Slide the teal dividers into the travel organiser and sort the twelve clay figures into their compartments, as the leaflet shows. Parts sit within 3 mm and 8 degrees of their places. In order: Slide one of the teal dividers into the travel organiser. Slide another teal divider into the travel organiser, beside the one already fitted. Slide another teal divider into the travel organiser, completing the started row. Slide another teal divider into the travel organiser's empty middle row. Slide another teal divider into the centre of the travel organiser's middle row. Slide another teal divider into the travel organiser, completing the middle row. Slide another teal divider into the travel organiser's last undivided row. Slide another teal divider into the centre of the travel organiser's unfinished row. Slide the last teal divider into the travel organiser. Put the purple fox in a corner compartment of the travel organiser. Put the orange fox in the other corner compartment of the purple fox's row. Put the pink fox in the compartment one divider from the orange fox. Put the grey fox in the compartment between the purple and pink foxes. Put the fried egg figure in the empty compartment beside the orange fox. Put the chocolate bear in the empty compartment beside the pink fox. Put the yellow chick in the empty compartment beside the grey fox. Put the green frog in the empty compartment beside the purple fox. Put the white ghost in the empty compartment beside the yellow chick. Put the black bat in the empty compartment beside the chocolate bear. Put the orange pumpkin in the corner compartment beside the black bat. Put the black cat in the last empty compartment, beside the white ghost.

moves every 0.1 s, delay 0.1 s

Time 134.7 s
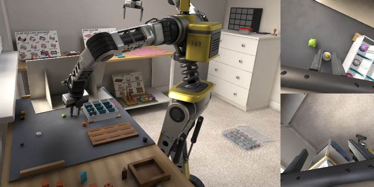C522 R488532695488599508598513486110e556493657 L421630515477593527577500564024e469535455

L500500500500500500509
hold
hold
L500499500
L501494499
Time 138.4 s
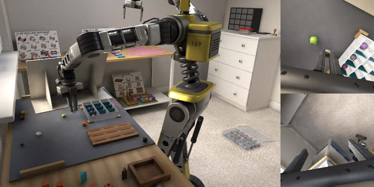C522 R488532695488599508598513486110e557492657 L421621515508599490579500562013e457534470

L512485500500519499500
L520493498500530500500
L526498497500539500500
L530500496499542500500
L530500496500543500500
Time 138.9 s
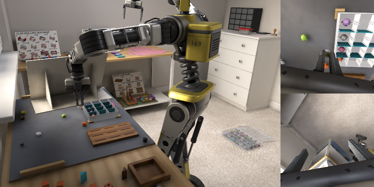C522 R488532695488599508598513486110e557492657 L433616514501599486600500506013e462533462

L530500497500543500500
L530500497500543500500
L530501497500543499500
L530501498500542499500
L528502498500539500500
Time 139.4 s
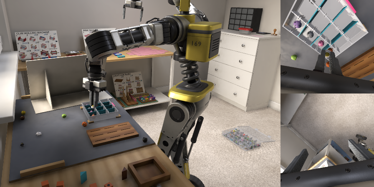C522 R487532695488599508598513486110e557492657 L450616513491599490571500430013e469533454

L524505498500534500500
L516510499500522500500
L508512500500510500500
L502508500500504499500
L500503500
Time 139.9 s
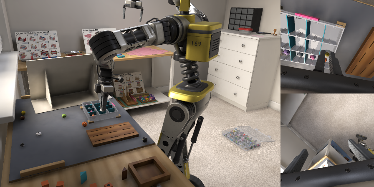C522 R487532695488599508598513486110e557492657 L457621512488599494541500409013e472533452

hold
hold
L501503500500503501500
L501507499500506501500
L501511499500505501500
L500512500
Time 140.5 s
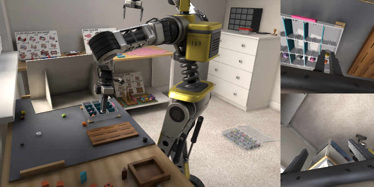C522 R488532695488599508598513486110e557492657 L458622512487599495537500407013e472533452

L500512500
L500511500
L500507500
L500504500
hold
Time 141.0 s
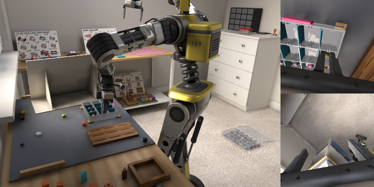C522 R487532695488599508598513486110e557492657 L458628512486599495536500407013e469535454

hold
hold
L500500500500500500503
hold
hold
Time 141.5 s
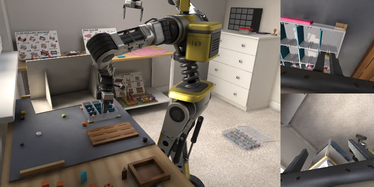C522 R487532695488599508598513486110e557492657 L458629512486599495536500407016e469535454

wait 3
L500491500
L500480500
L501468500501500498500
L501458501503500495500
L502448502505500492500
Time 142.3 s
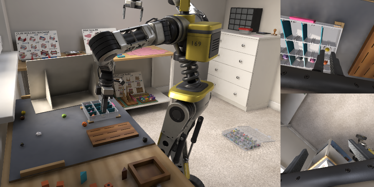C522 R487532695488599508598513486110e557492657 L458620512487599496536500407016e473533451

L502440502506500489517
L502437502506500490500
L502436501504500494500
L501436500500500499500
L499437500497500503500
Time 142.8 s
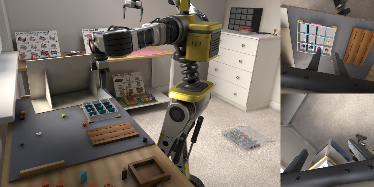C522 R487532695488599508598513486110e557492657 L459584513502600506536505407033e484529443

L498439499495500507500
L497444498493500510500
L497458499494500509500
L498474500496500506500
L499488500
